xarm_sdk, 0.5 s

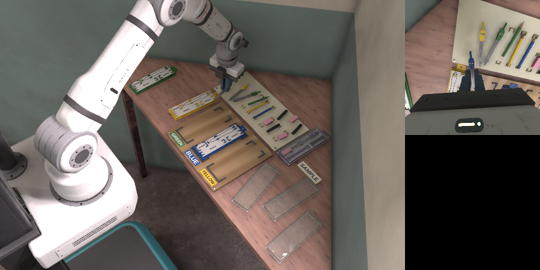R 648 116 63, 0 0 -100, 28 -96 0, 8. Base. Camera -39 -668 1151, 36 49 -80, 80 -60 0
arm.set_servo_cartesian([647.9, 115.9, 62.6, -179.9, 0.2, 16.4])
arm.set_gripper_position(63)
base.move(0.0, 0.0, 0.0)

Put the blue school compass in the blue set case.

arm.set_servo_cartesian([576.8, 29.5, 68.5, -180.1, 0.2, 4.2])
arm.set_gripper_position(0)
base.move(0.1, 0.0, 0.0)
